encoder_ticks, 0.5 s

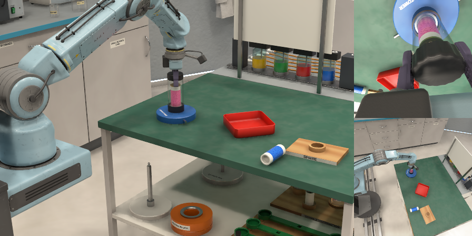R joints 12 59 26 69 -45 69 -133, 705 11 136, 0 0 -100, 75 66 0, 53. Torso joints 556. Base. Camera -799 -1170 762, 73 57 -37, 61 -79 -2
2184,2714,2346,2832,1536,2828,534,53,556,0,0,2048

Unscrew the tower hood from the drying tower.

2221,2738,2423,2806,1448,2874,322,44,557,0,0,2048
